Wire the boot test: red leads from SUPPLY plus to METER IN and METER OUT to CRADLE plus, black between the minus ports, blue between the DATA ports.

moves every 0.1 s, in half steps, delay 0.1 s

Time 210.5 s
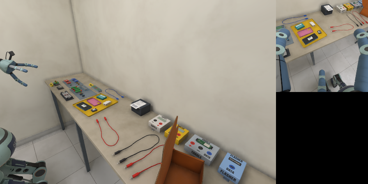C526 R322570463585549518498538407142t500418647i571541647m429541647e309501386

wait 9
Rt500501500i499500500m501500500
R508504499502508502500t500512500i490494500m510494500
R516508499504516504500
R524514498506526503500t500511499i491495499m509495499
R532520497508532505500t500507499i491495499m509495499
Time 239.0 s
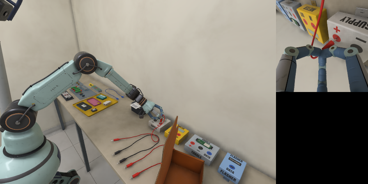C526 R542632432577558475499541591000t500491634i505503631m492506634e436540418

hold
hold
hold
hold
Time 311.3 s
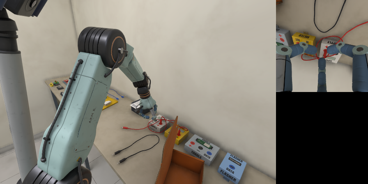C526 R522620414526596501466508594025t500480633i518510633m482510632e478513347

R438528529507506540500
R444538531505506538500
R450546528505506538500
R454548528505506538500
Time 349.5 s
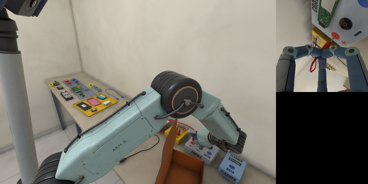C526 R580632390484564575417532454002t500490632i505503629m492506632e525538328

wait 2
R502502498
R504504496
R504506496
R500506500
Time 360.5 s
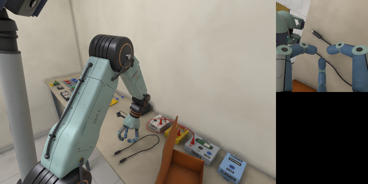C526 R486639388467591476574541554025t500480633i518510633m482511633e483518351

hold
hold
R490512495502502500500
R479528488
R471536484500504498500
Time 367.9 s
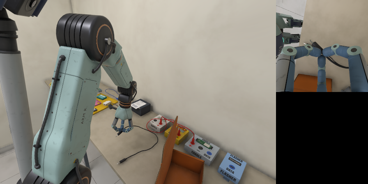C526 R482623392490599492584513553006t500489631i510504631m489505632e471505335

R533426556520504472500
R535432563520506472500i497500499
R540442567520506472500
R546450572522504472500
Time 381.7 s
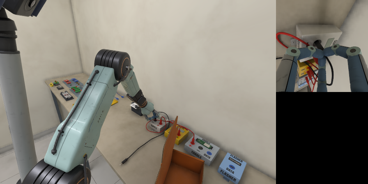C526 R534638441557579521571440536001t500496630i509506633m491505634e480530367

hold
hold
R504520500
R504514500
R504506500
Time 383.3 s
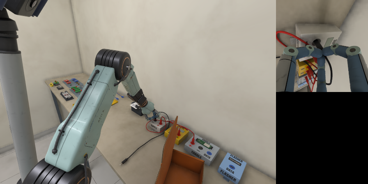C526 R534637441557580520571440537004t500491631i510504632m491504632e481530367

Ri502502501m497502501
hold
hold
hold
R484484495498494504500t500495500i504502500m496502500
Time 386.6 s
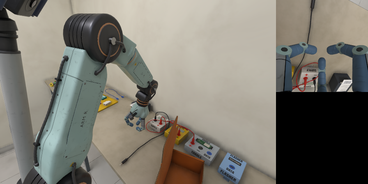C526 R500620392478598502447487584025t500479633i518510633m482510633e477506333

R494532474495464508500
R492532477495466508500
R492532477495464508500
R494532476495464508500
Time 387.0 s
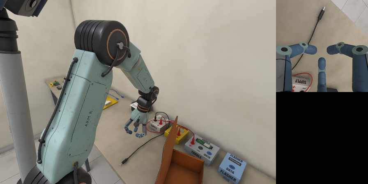C526 R498627386473596491427486567025t500479633i518510633m482510633e480509338

R494532476495464508500
R494532478497464508500
R492532479497464508500
R492528479497468506500
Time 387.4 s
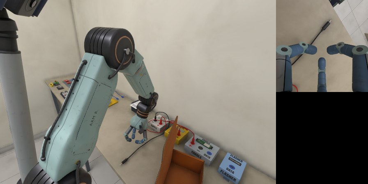C526 R497634380471593480412482545025t500479633i518510633m482510633e484513343

R494524480497474506500
R497518486496480504500
R499512490498486502500
R500506496498494502500
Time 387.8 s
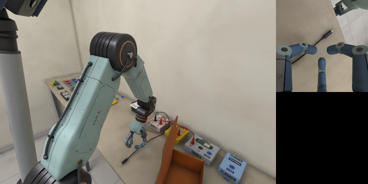C526 R496639377472592472406480528025t500479633i518510633m482510633e485516347

hold
R500500500500500500500
hold
R498502498
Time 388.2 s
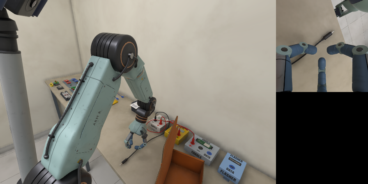C526 R495640376471591471406479527025t500479633i518510633m482510633e486516348

R491514491
R484526481
R480534474500500498500
R478536472
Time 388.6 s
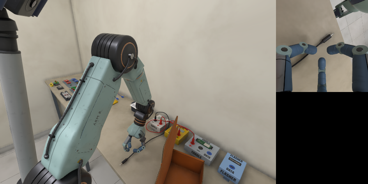C526 R493644373472591471406479527025t500479633i518510633m482510633e486517348

R480536478
R487534483
R493528491
R498522496
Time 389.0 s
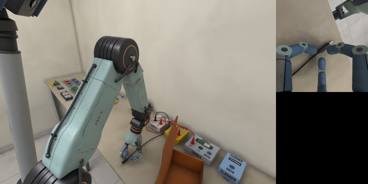C526 R489651369472591471406480527025t500479633i518510633m482510633e487519350

R500512500
hold
hold
hold
R498502502
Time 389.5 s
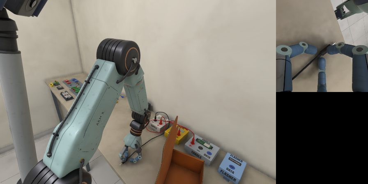C526 R489654369472591471406480527025t500479633i518510633m482510633e488520352

R496506504
R494508504500498500500
R494508504
R494508502
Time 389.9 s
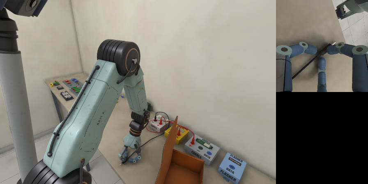C526 R488655369472591470406480526025t500479633i518510633m482510633e488521353

R494508502
R502500500
hold
hold
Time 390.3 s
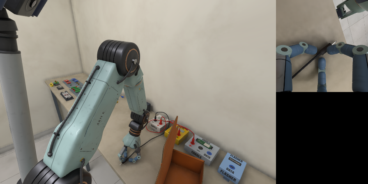C526 R488655370472591470406480526025t500479633i518510632m482510633e488522354

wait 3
R498502498t500501500i499500500m501500500
R498504498t500504498i496498498m504498498
R498504498
R498506498m504498498
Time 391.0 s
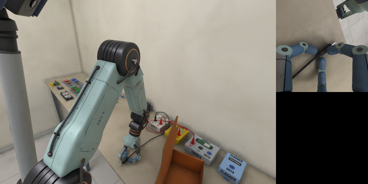C526 R488655370472591470406480526023t500481632i517510632m483510632e488522354

R500506500t500502499i496498499m503498498
R500506502t500502499i495497499m504498498
Rt500503499i494497498
R502506502t500503499i494496498m503498498
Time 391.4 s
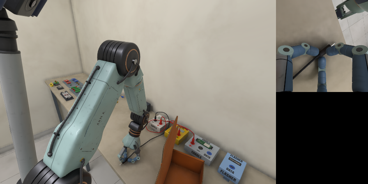C526 R488656369472591470406480526016t500484630i516509630m488507630e488522354

R500500500
Rt500502500i497498501m503498499
Rt500502500i497499501m503498499
Rt500503500
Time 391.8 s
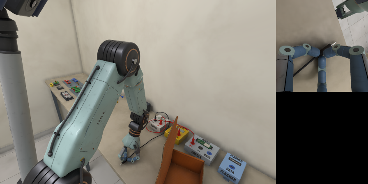C526 R488656369472591470406480526009t500486630i510505628m489506629e488522354

Rt500503499i498499501m503498499
Rt500504498
R502506502t500504498m504497499
R502510502
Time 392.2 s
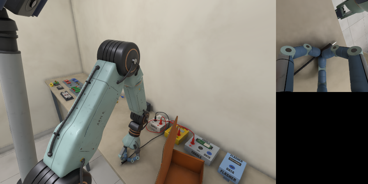C526 R488655369472591470406480526006t500487631i508504627m491506629e488521354

R502510502t500504498
R500510500t500504498i500500504m503496498
Rt500503499i499500503m504497497
hold
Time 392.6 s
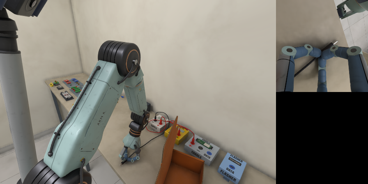C526 R488656370472591470406480526003t500489630i507504625m491505630e488522354

hold
R500504498
R500502498
R500500500t500504498i498499502m505496496
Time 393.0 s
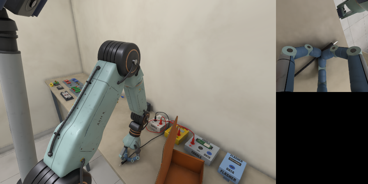C526 R488656370472591471406480526003t500490631i506504626m491506631e488522354

R500498500i498499502m506496496
R500496500
R498494500i498499501
R498492500
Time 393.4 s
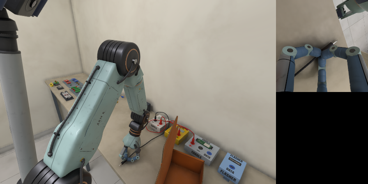C526 R488655370472591470406480526002t500490632i505503627m491505632e488522354

R500492500
R502490500t500504498i498499501m506496496
R500488500i500500501m505497497
R500486500i499500501
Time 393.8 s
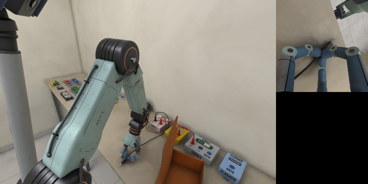C526 R488653370472591470406480526002t500490632i505503628m491505632e487520352

R500486500
R500480500i499499500
R500476500
R500472500
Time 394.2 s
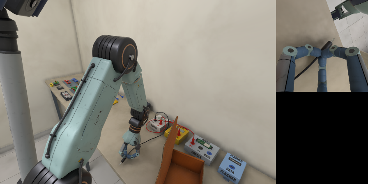C526 R488649370472592471406480526002t500490632i505503629m492506632e486518350

R500470502
R500480500
R500494500
hold
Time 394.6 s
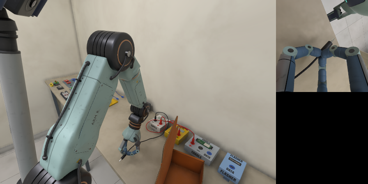C526 R488644370473592471406480526002t500490632i505503629m492506632e484515347

hold
R502494502496506502500
R504488506492516505500
R505480510489524507500
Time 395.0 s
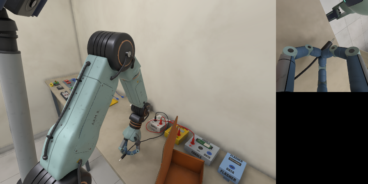C526 R488643370470591470407479530002t500490632i505503629m492506632e484515347

R507474513487530509500
R509470515485532511500
R509468515485532511500
R509466517485532509500
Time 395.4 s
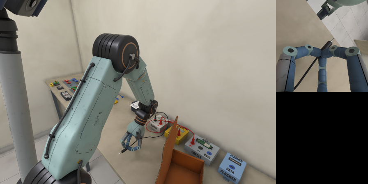C526 R489637373457585469418477552002t500490632i506503629m492506632e487517347

R510464519485532509500t500504498
R512460519485532511500
R512458519485532513500i498499499m506495496
R512458521485530511500t500505497i497498499m507495495
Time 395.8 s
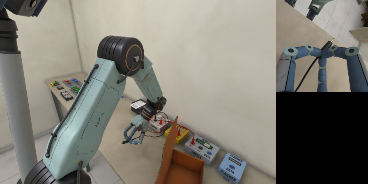C526 R491628377444578472435479573002t500490632i506503629m492506632e490518347

R514458521483530511500t500506496i496498498m508494494
R514458521483532513500
R516456521485532513500
R516456521485532511500i496497498
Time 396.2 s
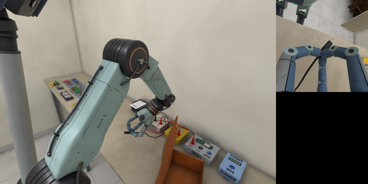C526 R494619382431569478456484588001t500490632i505503629m492506632e493520347

R516456521483530511500
R516458523483530513500t500505497i497498499m507495495
R518458523485532513500m506495496
R522458520485530513500i497498498m507495495
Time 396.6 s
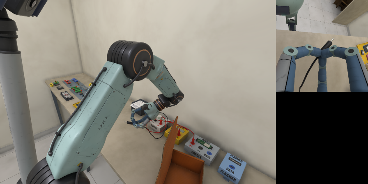C526 R497609387421560488480493598001t500490633i505503630m492506633e497521346

R526458518483530513500i498499499m506495496
R528462520483530513500t500506496i497498498m507495494
R530462520483532513500t500505497i497499499m506495495
R534464517483532515500
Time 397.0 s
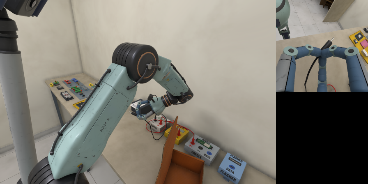C526 R503599391414552500503505600001t500490633i505503630m492506633e500522344

R537468515485530515500
R540470517485530513500t500506496i496498498m507495494
R542472517483530513500i497498498m506495495
R543476513483530513500
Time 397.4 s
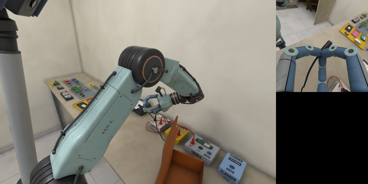C526 R511592395411544515525518595001t500491633i505503630m492506633e504524342

R545478512483530513500
R547480512483530513500
R549484512483530515500
R549484512483530515500
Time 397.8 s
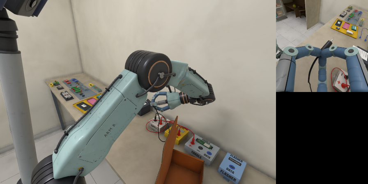C526 R521587399412537530543534584001t500491633i505503630m492506633e509527340

R549484510483530515500
R549484510483528515500
R553484510483528515500
R553484508483528515500
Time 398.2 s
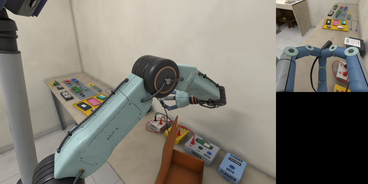C526 R532583401416532544555549568001t500491633i505503630m492506633e513530338

R551486508483530517500
R551486506483528517500
R552486504481528518500
R552488502482528520500
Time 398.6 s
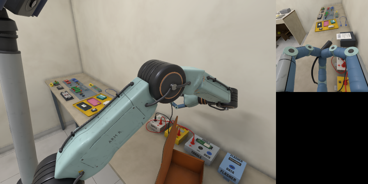C526 R544579403423529558560564548001t500491633i505503630m492506633e517532335

R554488500484528519500
R554492496483528517500
R550494492483526517500
R530496494491516511500
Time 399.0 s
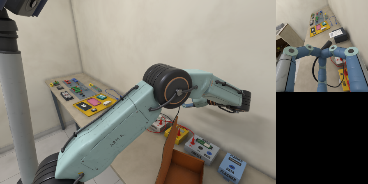C526 R556577403433527569557578526001t500491633i505503630m492506633e520534332

hold
R500500502
hold
R500500500
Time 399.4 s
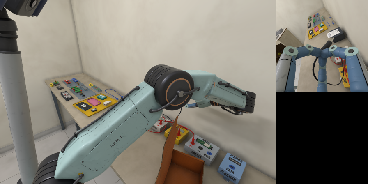C526 R558577403435527572556580521001t500491633i505503630m492506633e521535331

R513498493496506504500
R533496485489518513500
R547498480484524519500
R550500476482526520500
